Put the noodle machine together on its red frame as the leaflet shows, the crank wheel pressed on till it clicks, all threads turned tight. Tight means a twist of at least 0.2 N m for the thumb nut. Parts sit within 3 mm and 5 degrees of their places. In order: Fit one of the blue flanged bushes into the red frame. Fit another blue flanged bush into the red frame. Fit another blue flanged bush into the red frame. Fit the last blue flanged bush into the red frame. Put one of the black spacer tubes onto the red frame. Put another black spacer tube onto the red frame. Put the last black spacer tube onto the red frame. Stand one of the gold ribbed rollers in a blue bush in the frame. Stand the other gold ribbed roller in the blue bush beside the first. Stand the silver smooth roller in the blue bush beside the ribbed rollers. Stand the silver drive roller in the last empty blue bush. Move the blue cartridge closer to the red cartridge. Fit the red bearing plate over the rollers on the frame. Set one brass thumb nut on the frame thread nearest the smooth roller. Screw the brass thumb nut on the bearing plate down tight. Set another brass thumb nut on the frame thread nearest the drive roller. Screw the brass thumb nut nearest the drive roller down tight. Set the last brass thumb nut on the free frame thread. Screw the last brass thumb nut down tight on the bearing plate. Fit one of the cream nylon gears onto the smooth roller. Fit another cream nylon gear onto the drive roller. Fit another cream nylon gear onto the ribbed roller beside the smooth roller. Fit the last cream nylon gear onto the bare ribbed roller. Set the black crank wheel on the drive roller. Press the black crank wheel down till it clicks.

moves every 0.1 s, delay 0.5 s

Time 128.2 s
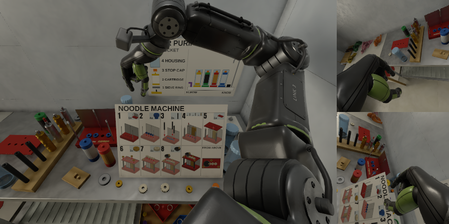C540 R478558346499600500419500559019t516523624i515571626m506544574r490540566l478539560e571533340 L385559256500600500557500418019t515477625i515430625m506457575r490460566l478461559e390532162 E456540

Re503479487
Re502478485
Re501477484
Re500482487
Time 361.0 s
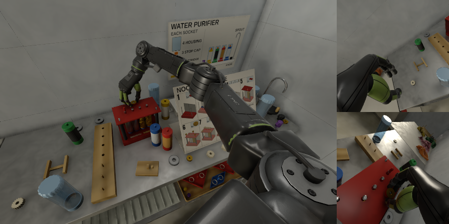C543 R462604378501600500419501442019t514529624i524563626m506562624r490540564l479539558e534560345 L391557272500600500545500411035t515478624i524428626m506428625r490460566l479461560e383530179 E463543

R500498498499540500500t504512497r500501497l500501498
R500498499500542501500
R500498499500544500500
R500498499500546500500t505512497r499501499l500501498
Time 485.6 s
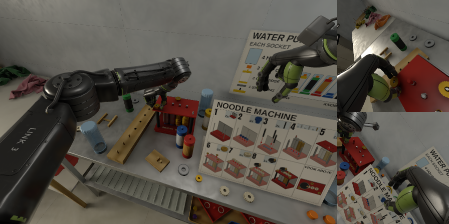C543 R568556329500600500484500599035t515522625i524572626m507571625r490540566l478539559e628533260 L488605372500600500592500462027t516475625i523433625m506432625r491458557l478459552e451550315 E501543

Lt499495500i500504500m500504500r499500507l501502507
L499499499500501500500
L498500499500503500500t499495500i500504500m500504500
L498500499500504500500t499495500i500504500m501504500
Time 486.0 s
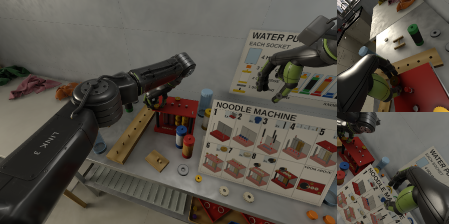C543 R568556329500600500484500599035t515522625i524572626m507571625r490540566l478539559e627533260 L488605372500600500600500494026t517474624i524432625m506433625r491459559l478459553e462552313 E501543

L498500499500510500500t499497499i500501500m500501500
L498500499500525500500t500492498i499502499m500502499r500500498l500500498
L498500499500539500500t500487496i499505498m500504497r500500497e459490504
L498500499501545500500t500487496i499506498m500505498l501500497
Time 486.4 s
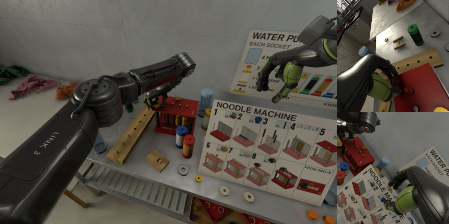C543 R568556329500600500484500599035t515522625i524572626m507571625r490540566l478539559e628533260 L488605372500600500600500493022t516472625i524435625m506435625r490460565l479460558e462552313 E501543

L498500500501547500500t499487496m500505498r500500497
L498500500500548500500r500500497l501499498
L498500500500548500500i499506499l500500498e455496493
L498500501501548500500r500500497l500500498
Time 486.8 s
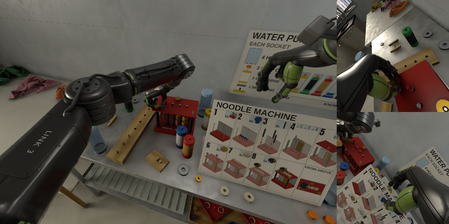C543 R568556329500600500484500599035t515522625i524572626m507571625r490540566l478539559e628533260 L488605372500600500597500475020t516471625i524436625m506437625r490459566l479461559e455551314 E501543

L498500500501548500500
L498500500500548500500r500499497l500499498e463503488
L498501500500547499500
L498501500500544499500e479505492
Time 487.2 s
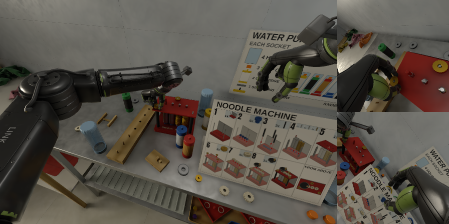C543 R568556329500600500484500599035t515522625i524572626m507571625r490540566l478539559e628533260 L488605372500600500559500419018t517470624i524436625m506438625r490460562l479460556e436548314 E501543

L498501500501541500500t498487496r500499498l500499498e486503494
L498500500501529500500
hold
hold
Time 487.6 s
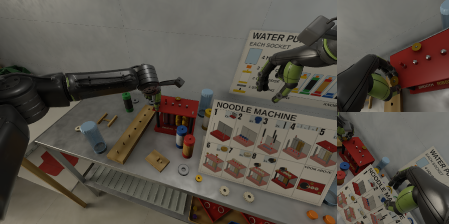C543 R568556329500600500484500599035t515522625i524572626m507571625r490540566l478539559e628533260 L488605372499600499493499400018t517470624i523437625m506438625r490459559l479460554e419548310 E501543

hold
L499501500500497500500t498492498i500504499m500502499r500499500
L499501500500492500500t500498500i500501500m500501500r500499500
L498501500499479500500t500501500i500498500m500498500r500501500e506502503
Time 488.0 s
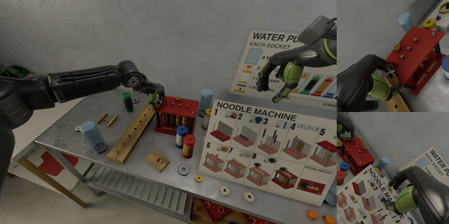C543 R568556329500600500484500599035t515522625i524572626m507571625r490540566l478539559e628533260 L488605371500600500441500420018t517470624i523437625m506438625r490458556l478458551e412549307 E501543

L498501500499465500500t500503500i499496500m500496500r500501500
L499501500500456500500t501503500i499496500
L499500500500453501500
L499500499499451501500t501500500i500496501
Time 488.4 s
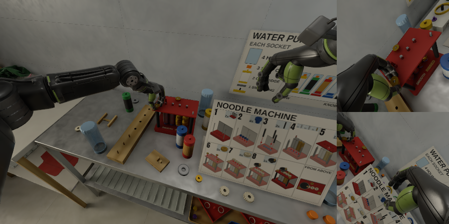C543 R568556329500600500484500599035t515522625i524572626m507571625r490540566l478539559e628533260 L488605372500600500440500420018t517470624i524437625m506438625r490458556l478458551e412550307 E501543

L499500499499451500500
L499500499500451500500
L499500499500452501500i501497501e548499508
L499500499499452501500i501497500
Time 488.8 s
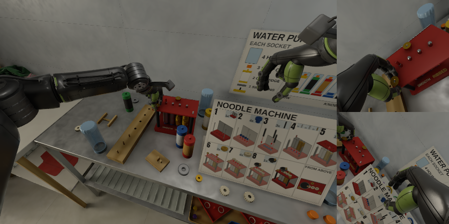C543 R568555329500600500484500599035t515522625i524572626m507571625r490540566l478539559e628533260 L488605372501600500480500402024t516474624i523435625m506434625r490459556l478458551e416549309 E501543

L499500498499452501500e551503502
L500500498499454500500i500498500
L499500498500457500500i500499500
L499500497499467500500i499501500
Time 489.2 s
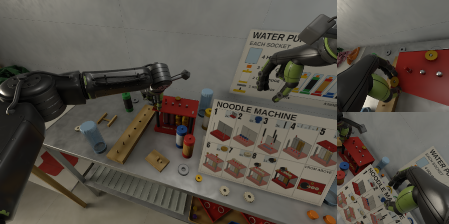C543 R568555329500600500484500599035t515522625i524572626m507571625r490540566l478539559e628533260 L488605372501600500549499413026t517475625i523433625m506434625r490459556l478458551e431549313 E501543

L499500497499484501500t500500499i500502500
Li500502500
Li500501500
L499499499501500500500t501500500
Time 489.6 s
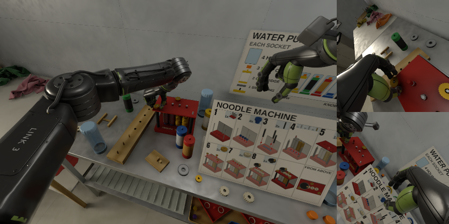C543 R568556329500600500484500599035t515522625i524572626m507571625r490540566l478539559e628533260 L487605372500600500593500464027t517474624i524430625m506434625r490459556l478458551e451550314 E501543

L499499499
hold
L499499499500501500500t498492501i500505500m500503501r500501510l501503509
L499499499500502500500
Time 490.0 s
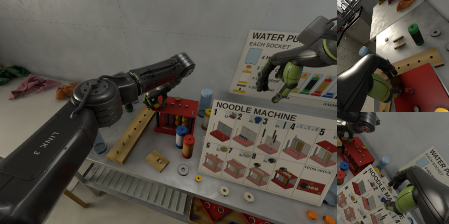C543 R568556329500600500484500599035t515522625i524572626m507571625r490540566l478539559e628533260 L487605372500600499600500493027t517474624i524432625m506434625r490459556l478458551e462552313 E501543

L499500499500503500500t498496500i500505500m500504500
L498500499500504500500i500501499m500501499
L498500499500513500500t499493498i500503499m500504498r500500499l500499499
L499500499500528500500t500488497i499504499m500505498r500500497l501500497
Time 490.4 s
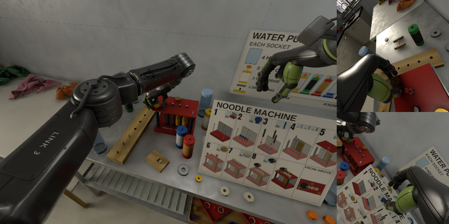C543 R568556329500600500484500599035t515522625i524572626m507571625r490540566l478539559e628533260 L487605372500600500600500494026t517474624i523432625m506434625r490459556l478458551e462552313 E501543

L498500499501540500500t500487496i499505499m500506498l501500497e458491504
L498500499501545500500i499505499m500507498r500500497l501500497
L497500499500547500500r500500497e455490498
L498500500500547500500r500500497l500500497
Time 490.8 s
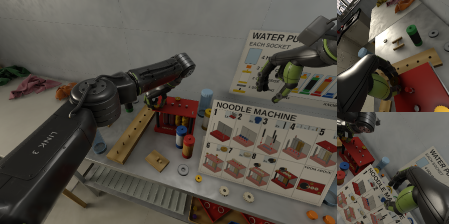C543 R568556329500600500484500599035t515522625i524572626m507571625r490540566l478539559e628533260 L488605372500600500599500490020t516471625i524436625m506436625r490460566l479461560e461552313 E501543

L498500500500548500500t497487497m500505498r500500497
L498500500500548499500e457501491
L498501500500548499500r500499497l500499498
L497501500501548500500e465505489
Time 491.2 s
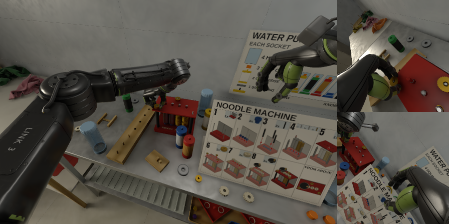C543 R568556329500600500484500599035t515522625i524572626m507571625r490540566l478539559e628533260 L488605372500600500581500441017t518469624i523438625m506437625r490460563l479461557e444549315 E501543

L497501500501546500500
L497501500501543500500t497487496r499499499l500499499e480504492
L497501500501540499500
L498501501500525499500e494502497
